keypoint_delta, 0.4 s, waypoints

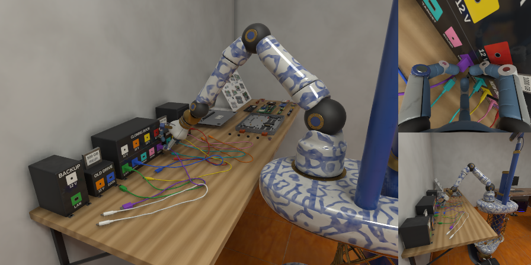R -168 438 1078, -63 70 32, 8 -35 93, 22, tips 0 -20 133, 15 9 133, -16 10 133. Base. Camera 494, -1 34 94, 100 4 0

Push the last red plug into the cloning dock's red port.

R524476487509505501507509493t500501500i500499500m500500500 B500500500
